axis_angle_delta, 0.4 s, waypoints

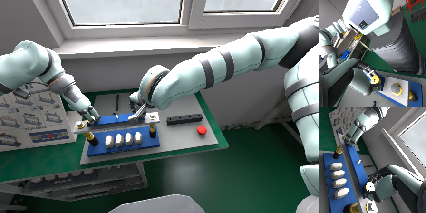R 424 6 202, 0 0 -100, 88 48 0, 20, tips 11 23 104, 20 54 105, 6 56 105. L 422 170 202, 0 0 -100, 59 81 0, 19, tips 13 -24 104, 20 -55 105, 5 -56 105. Base. Head -9 41. Camera 151 -13 549, 64 -12 -76, -16 -99 2

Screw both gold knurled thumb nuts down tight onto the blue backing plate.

right position: -0.1 -0.1 0.0; rotation: -0.01 0.01 1.00 9.8; gripper: 2.5; thumb: -0.1 -0.3 0.0; index: 0.0 0.3 0.0; middle: 0.0 0.3 0.0
left position: -0.1 0.0 0.0; rotation: 0.01 -0.03 1.00 10.8; gripper: 2.4; thumb: 0.0 0.3 0.0; index: 0.0 -0.3 0.0; middle: 0.0 -0.3 0.0
base: 0.0 0.0 0.0
